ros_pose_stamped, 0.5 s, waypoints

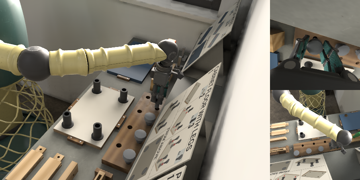R 837 292 102, 0 0 -100, 27 -96 0, 45. Camera 1275 -552 894, -43 64 -63, 79 61 9
pose: {position: {x: 0.8365, y: 0.2915, z: 0.1021}, orientation: {x: 0.991, y: 0.135, z: 0.001, w: 0.000}}
gripper: {position: 0.0452}

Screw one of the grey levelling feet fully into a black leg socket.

pose: {position: {x: 0.7287, y: 0.2716, z: 0.1600}, orientation: {x: 0.926, y: 0.378, z: 0.002, w: -0.002}}
gripper: {position: 0.0355}
